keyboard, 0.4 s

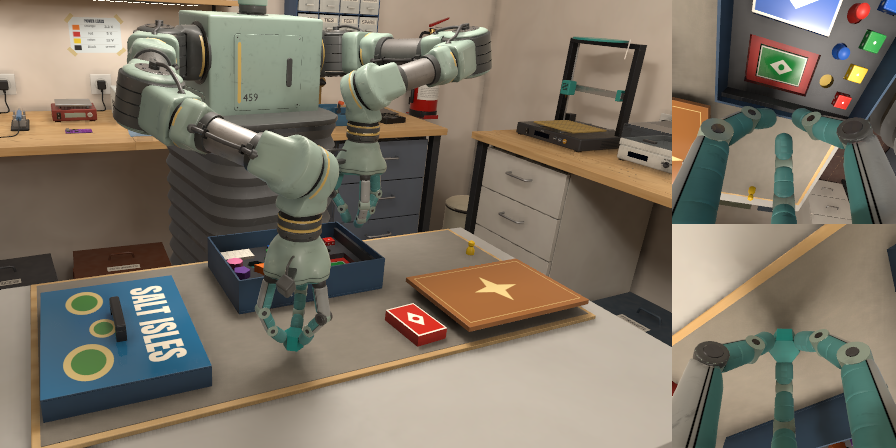R -32 443 722, -1 100 0, -81 0 59, 22, tips 0 -18 147, 17 10 147, -17 10 147. L 62 377 1029, 0 100 -1, -95 0 31, 19, tips 0 17 147, 15 -8 147, -15 -9 146. Base. Camera 501, 2 36 93, 100 -6 0

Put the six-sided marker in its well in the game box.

R> a25 r43 w74 i2 q10 j1 x15 L> x1
